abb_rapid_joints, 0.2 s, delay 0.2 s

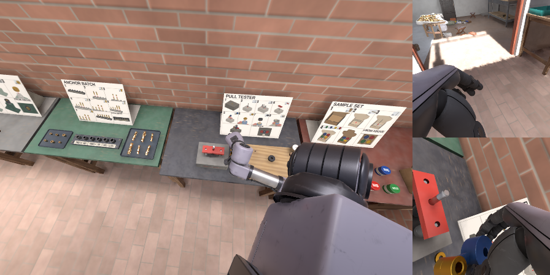R joints -36 13 123 -30 -72 41, 233 -419 993, -21 -30 -93, 83 -56 -1, 42, tips 15 21 124, 23 77 125, 5 78 125, -13 69 122, -33 70 109. L joints -39 9 134 144 87 -52, 231 327 981, 50 12 -86, 35 -93 7, 96, tips 15 12 123, 26 -105 124, 5 -106 125, -16 -106 122, -40 -102 103. Torso joints 655. Base. Head -59 63. Camera 192 -54 1748, 23 -39 -89, -86 -51 0
T_ROB_R: MoveAbsJ [-36.2,12.9,123.4,-29.7,-72.1,41.3], vmax, fine, tool0;
T_ROB_R: g_MoveTo 41.9;
T_ROB_R: Set_thumb [15.3,20.6,124.3];
T_ROB_R: Set_index [23.2,77.2,125.4];
T_ROB_R: Set_middle [5.0,77.6,125.3];
T_ROB_R: Set_ring [-12.7,69.2,121.9];
T_ROB_R: Set_little [-32.9,70.2,109.2];
T_ROB_L: MoveAbsJ [-38.9,8.9,134.1,144.2,86.6,-52.5], vmax, fine, tool0;
T_ROB_L: g_MoveTo 96.0;
T_ROB_L: Set_thumb [15.0,12.0,123.1];
T_ROB_L: Set_index [25.9,-105.4,124.4];
T_ROB_L: Set_middle [5.0,-106.2,125.3];
T_ROB_L: Set_ring [-16.1,-106.4,121.7];
T_ROB_L: Set_little [-39.7,-102.0,103.2];
Set_torso [655.2];
Set_base [0.0,0.0,0.0];
Set_head [-59.1,63.2];

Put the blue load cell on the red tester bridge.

T_ROB_R: MoveAbsJ [-21.1,-0.6,122.6,-32.2,-74.6,19.0], vmax, fine, tool0;
T_ROB_R: g_MoveTo 27.2;
T_ROB_R: Set_thumb [18.9,61.0,108.1];
T_ROB_R: Set_index [21.2,51.7,118.4];
T_ROB_R: Set_middle [5.0,61.8,120.5];
T_ROB_R: Set_ring [-12.7,67.8,121.7];
T_ROB_R: Set_little [-32.5,70.1,109.1];
T_ROB_L: MoveAbsJ [-38.9,8.8,134.0,144.3,86.6,-52.5], vmax, fine, tool0;
Set_base [-0.3,0.1,0.0];
Set_head [-59.0,63.2];
